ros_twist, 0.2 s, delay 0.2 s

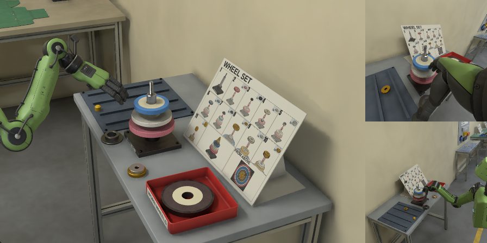R 559 -365 163, 47 11 -88, 27 -96 3, 96, tips 15 -24 116, 21 117 117, 4 119 118, -13 119 114. Base. Camera -304 -1609 930, 60 62 -50, 73 -69 2

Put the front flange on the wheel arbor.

twist: {linear: {x: -0.023, y: 0.013, z: -0.160}, angular: {x: 0.02, y: 0.06, z: 0.13}}
gripper: {position: 0.096}
thumb: {thumb_x: 0.000, thumb_y: 0.000, thumb_z: 0.000}
index: {index_x: 0.000, index_y: 0.000, index_z: 0.000}
middle: {middle_x: 0.000, middle_y: 0.000, middle_z: 0.000}
ring: {ring_x: 0.000, ring_y: 0.000, ring_z: 0.000}
cmd_vel: {linear: {x: 0.000, y: 0.000}, angular: {z: 0.00}}
